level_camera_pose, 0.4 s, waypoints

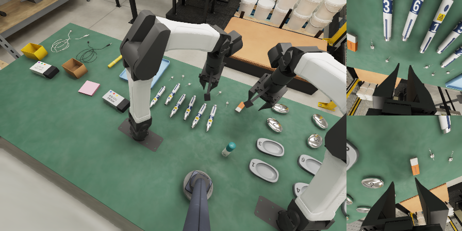R 337 551 375, 7 98 17, -70 -7 71, 52. L 150 550 459, 12 96 25, -93 2 38, 24. Camera 629, 0 86 50, 100 0 0
R584638344507598517430493571052 L538638365512596525407502538024

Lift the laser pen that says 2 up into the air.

R572642353509598518414498552043 L514639371512596525408502539040
